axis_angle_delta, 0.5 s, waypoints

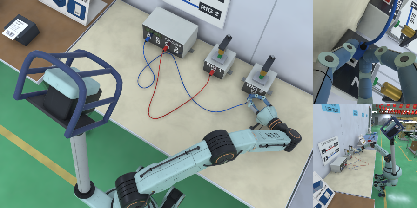R 621 -194 50, 47 86 -22, 10 19 98, 7, tips 0 -18 154, 2 5 142, -9 6 146. Base. Camera -175 -239 1355, 37 26 -89, 56 -83 -2

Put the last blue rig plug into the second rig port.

position: 0.8 0.2 -0.1; rotation: -0.43 -0.37 0.83 0.4; gripper: 0.0; thumb: 0.0 1.2 -0.4; index: -0.6 -0.8 -0.5; middle: 0.8 -0.6 -0.5
base: 0.0 0.0 0.0
